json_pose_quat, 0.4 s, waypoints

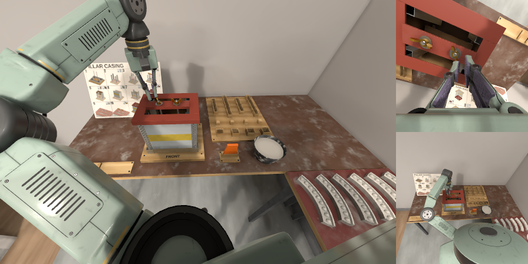R 717 9 261, 0 1 -100, -10 99 1, 12. Base. Head -17 47. Camera 232 -24 529, 65 -20 -73, -30 -95 0
{"arm": {"position": [0.717, 0.009, 0.261], "rotation": [0.002, -0.052, 0.999, 0.003], "gripper": 0.012}, "base": [0.000, 0.000, 0.000], "head": [-0.302, 0.819]}

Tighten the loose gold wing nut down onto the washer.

{"arm": {"position": [0.713, 0.005, 0.263], "rotation": [0.004, -0.457, 0.889, 0.001], "gripper": 0.042}}
